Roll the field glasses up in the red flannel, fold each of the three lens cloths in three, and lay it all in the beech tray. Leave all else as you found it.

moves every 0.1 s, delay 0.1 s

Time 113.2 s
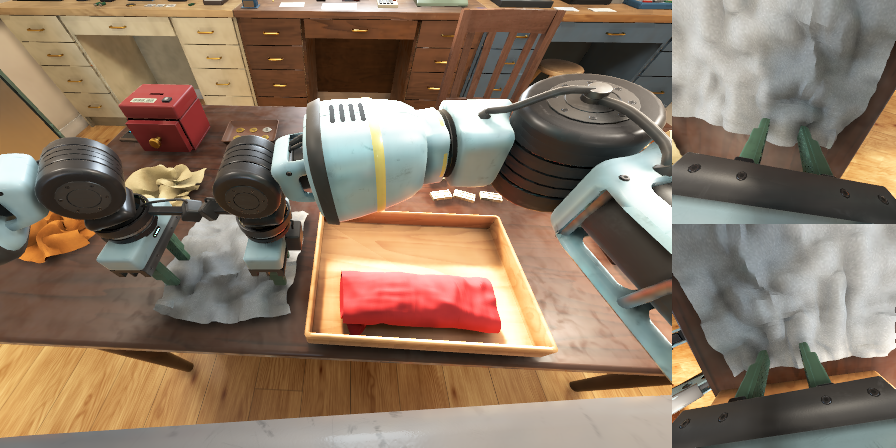C552 R477602308500600500500500600040e553534304 L430601307500600500499500400038e368536262 E497552

R499510500 L500509500
R499507500 L500507500
R500505500 L500504500
hold
hold
R500505500500500500493 L500504500500500500495
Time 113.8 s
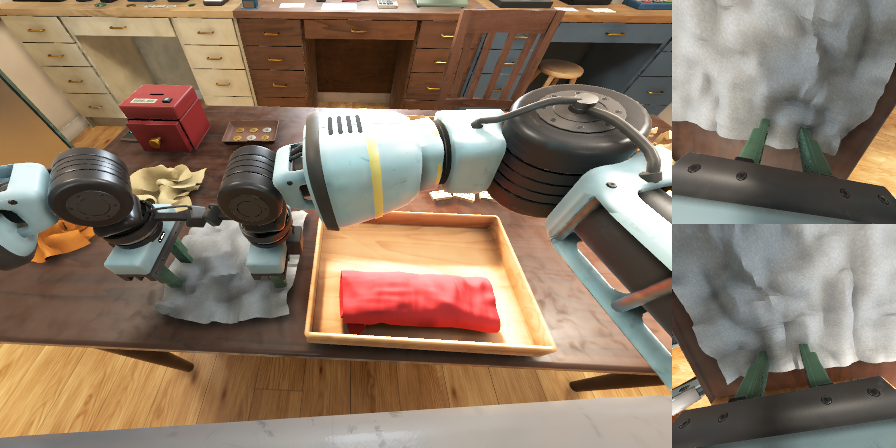C552 R477605309500600500500500600040e552536305 L430604307500600500499500400038e368537262 E497552

hold
hold
hold
R500505500500500500494 L499504500500500500494
hold
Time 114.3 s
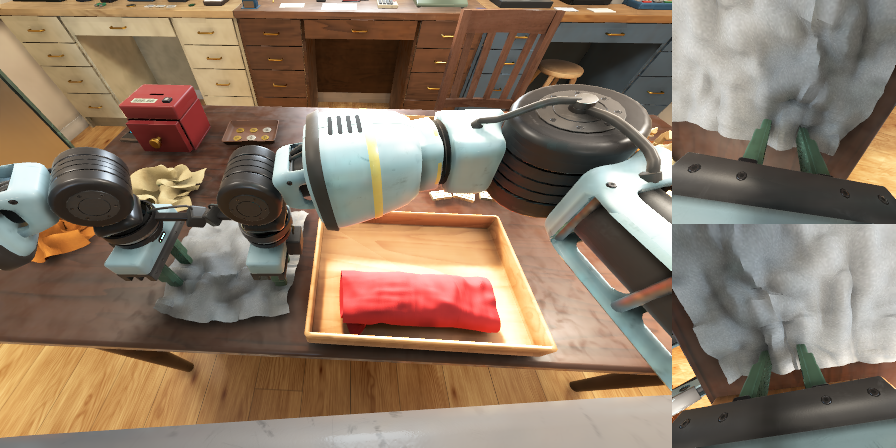C552 R477605309500600500500500600034e552536305 L430604307500600500499500400034e368537262 E497552

hold
hold
R500505500500500500494 L499504500500500500494
hold
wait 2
R500505500500500500494 L500504500500500500494
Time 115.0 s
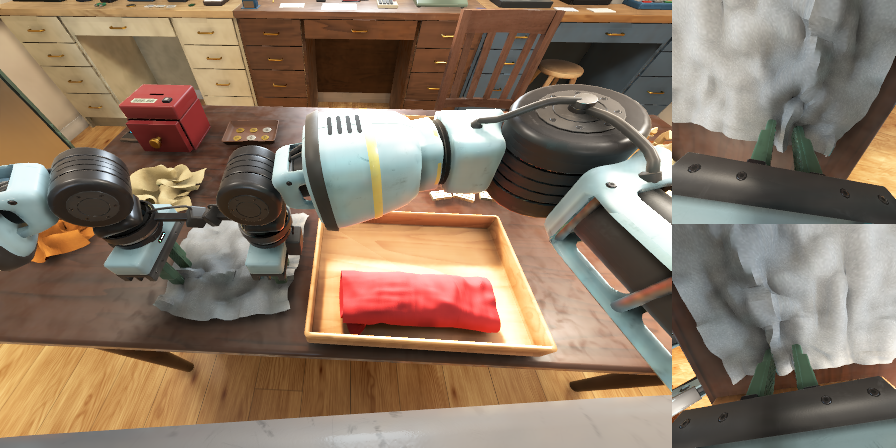C552 R477605309500600500500500600023e552536305 L430604307500600500499500400023e368537262 E497552

hold
hold
hold
R500505501500500500493 L499504501500499500494
hold
hold
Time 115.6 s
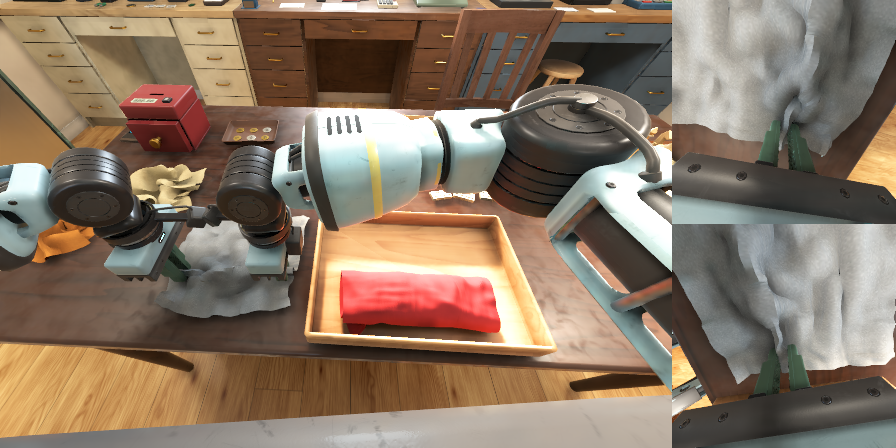C552 R477605309500600500500500600011e552536305 L430604307500600500500500400012e368537262 E497552

hold
R501505501500500500497 L500504501500500500496
R501505501500500500497
hold
hold
R500505500500500500495
